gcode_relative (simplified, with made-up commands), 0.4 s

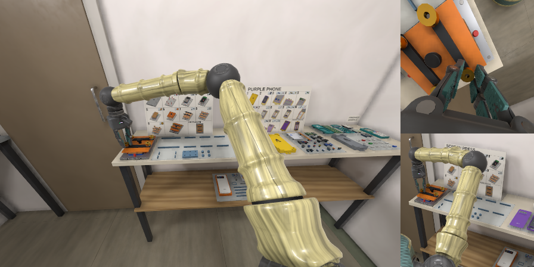R 830 -66 64, 0 1 -100, -19 98 1, 23. Base. Head -35 28. Camera 125 -52 432, 72 -50 -48, -57 -82 0

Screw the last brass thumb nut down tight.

G91 G1 X0.0 Y0.0 Z0.0 A0.0 B0.0 C0.0 S36.1
